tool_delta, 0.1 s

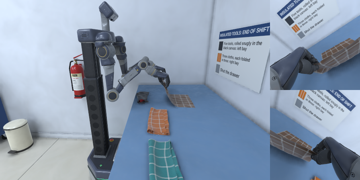R 222 299 1041, 31 95 7, 95 -30 -11, 0, tips 16 40 124, 22 52 126, 4 48 126, -13 47 122, -27 49 109. L 250 301 1292, 29 95 -14, -95 30 10, 0, tips 14 -38 125, 21 -50 126, 4 -48 126, -12 -47 122, -28 -49 110. Base. Camera 1282, -1 30 95, 100 4 0

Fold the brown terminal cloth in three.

R499474509503500500500t501515495i498490496m500495497r500500500l500500500 L499526508498500500500t502481494i499510496m500506497r500499500 B500500500
